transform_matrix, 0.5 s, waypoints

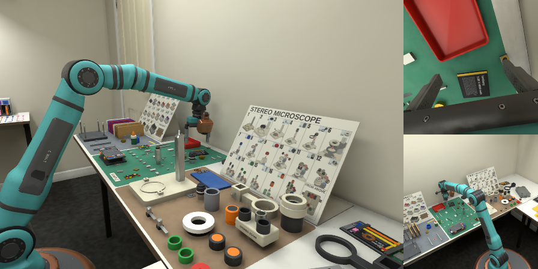R 723 -481 831, -4 6 -100, 59 -80 -7, 105. Base. Camera -507 -795 1182, 94 22 -24, 23 -97 0
matrix: 0.805 0.591 -0.044 0.723 0.593 -0.803 0.060 -0.481 0.000 -0.074 -0.997 0.831; gripper: 0.105
base: 0.000 0.000 0.000

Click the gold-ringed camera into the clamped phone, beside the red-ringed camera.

matrix: 0.816 0.577 -0.044 0.725 0.579 -0.813 0.062 -0.484 0.000 -0.075 -0.997 0.831
